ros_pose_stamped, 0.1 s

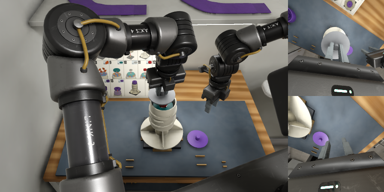R 490 -210 132, 0 0 -100, 41 -91 0, 38. L 519 -7 264, 26 -3 -97, -9 -100 0, 16. Base. Camera 27 221 814, 65 -22 -73, -34 -94 -2
right_pose: {position: {x: 0.4905, y: -0.2103, z: 0.1324}, orientation: {x: -0.977, y: -0.211, z: 0.001, w: 0.000}}
right_gripper: {position: 0.0377}
left_pose: {position: {x: 0.5194, y: -0.0070, z: 0.2642}, orientation: {x: 0.990, y: -0.046, z: 0.131, w: 0.007}}
left_gripper: {position: 0.0164}
base: {forward: 0.0000, left: 0.0000, turn_left: 0.000}

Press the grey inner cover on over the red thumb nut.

right_pose: {position: {x: 0.4906, y: -0.2100, z: 0.1323}, orientation: {x: -0.977, y: -0.211, z: 0.001, w: 0.000}}
left_pose: {position: {x: 0.5152, y: -0.0122, z: 0.2494}, orientation: {x: 0.990, y: -0.046, z: 0.130, w: 0.009}}
left_gripper: {position: 0.0079}
base: {forward: 0.0001, left: 0.0000, turn_left: 0.000}
